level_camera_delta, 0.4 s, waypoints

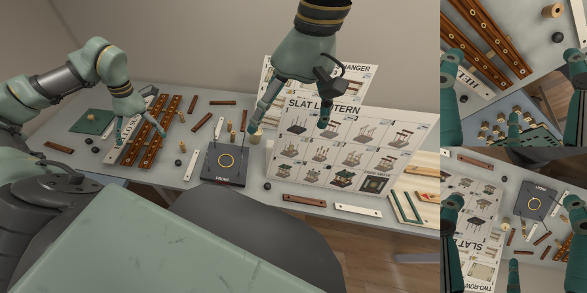R 130 233 261, 0 100 0, -91 0 41, 142, tips 0 -82 147, 71 41 147, -71 41 147. L -275 430 383, -1 100 -5, 96 -1 -27, 142, tips 0 82 147, 71 -41 147, -71 -41 147. Base. Head 24 54. Camera 1376, 0 81 59, 100 0 0

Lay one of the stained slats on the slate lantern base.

R500500500500500500500 L547499505506504499500
